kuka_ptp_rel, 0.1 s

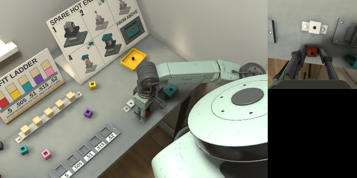R joints 77 94 -73 141 -74 97 -134, 516 -29 824, 0 1 -100, 34 -94 -1, 44. Torso joints 562. Base. Camera 8 360 1919, 47 -31 -82, -55 -83 0

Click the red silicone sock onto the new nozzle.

GRIP(21.0)
